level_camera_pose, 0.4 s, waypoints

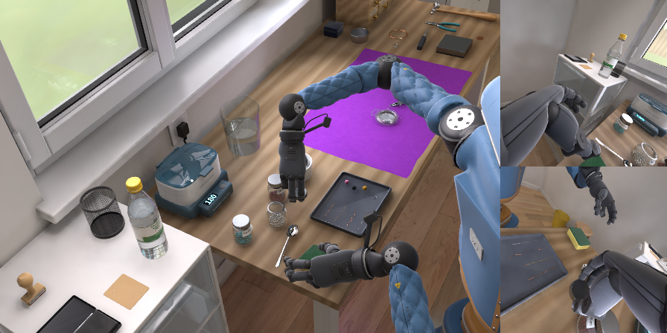R 28 1036 1051, 0 100 0, -15 0 -99, 35, tips 16 20 123, 26 72 125, 6 71 124, -13 41 58. L 31 966 773, -40 55 73, 87 -1 49, 70, tips 17 -3 124, 27 -89 125, 6 -90 125, -13 -40 67. Camera 1847, -6 66 74, 100 10 0
R507759513500600500485500401035t500500500i500500500m500500500r500500500 L508741443460555573587499549070t500500500i500500500m500500500r500500500

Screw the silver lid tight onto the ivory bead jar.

R503748509500600500492499400021t503526494i499486497m500488497 L500750463476550583596499529044t500487499i499507500m500507499r500500499
